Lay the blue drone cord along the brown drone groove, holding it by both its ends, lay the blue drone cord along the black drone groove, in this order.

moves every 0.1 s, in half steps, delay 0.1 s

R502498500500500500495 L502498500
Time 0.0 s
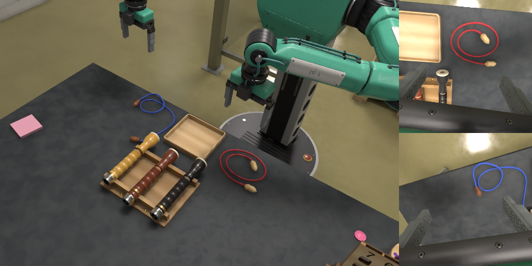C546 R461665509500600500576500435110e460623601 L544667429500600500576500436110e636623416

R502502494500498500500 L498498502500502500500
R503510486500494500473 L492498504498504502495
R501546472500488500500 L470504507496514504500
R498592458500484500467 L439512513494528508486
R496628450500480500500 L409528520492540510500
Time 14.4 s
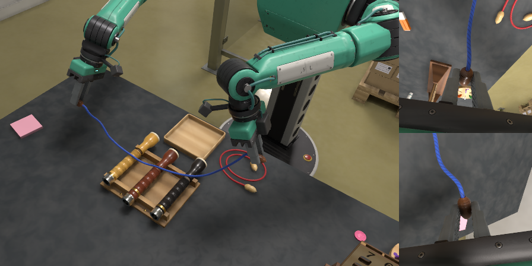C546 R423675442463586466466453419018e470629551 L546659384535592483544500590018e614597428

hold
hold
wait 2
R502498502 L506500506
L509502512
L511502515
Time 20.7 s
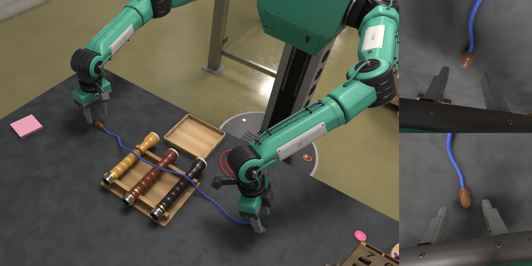C546 R429707463500600500433500426050e473642546 L557707370535592483544500590050e617625422

R502428502 L502428502e496466504
R502452500 L502450502
R504478502 L504476502
R502490502 L502492500
hold
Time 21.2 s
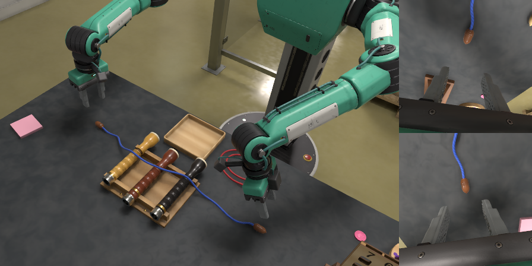C546 R430691463500600500433500426050e472634547 L558691371535592483544500590050e619615421

hold
R504498502
hold
hold
hold
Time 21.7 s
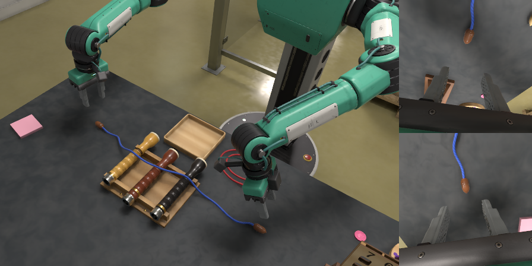C546 R430691463500600500433500426050e472634547 L557691370535592483544500590050e619616422

hold
hold
hold
hold
hold
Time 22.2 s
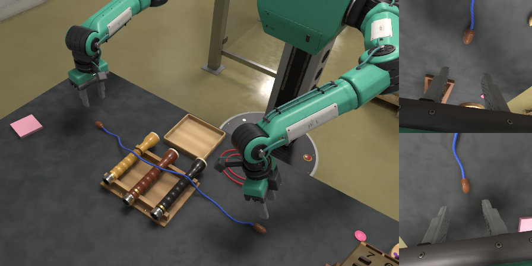C546 R430691463500600500433500426050e472634547 L557691370535592483544500590050e619616422

done
